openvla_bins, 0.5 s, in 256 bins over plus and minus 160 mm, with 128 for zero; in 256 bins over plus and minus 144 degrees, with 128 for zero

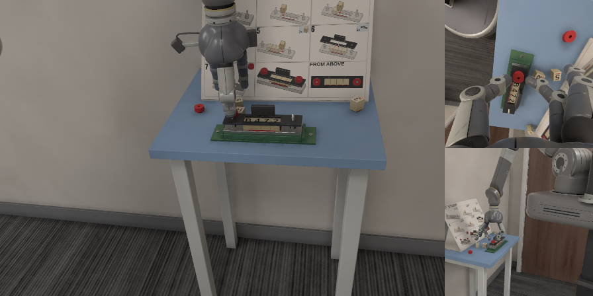R 17 -100 826, 11 81 57, 4 -58 81, 28, tips 0 -27 176, 30 96 176, 0 24 178, -30 96 176. Base. Camera 477, -11 -81 -57

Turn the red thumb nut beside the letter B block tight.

128 126 126 123 86 98 51 128 127 128 128 145 116 128 129 128 128 146 116 128 128 128
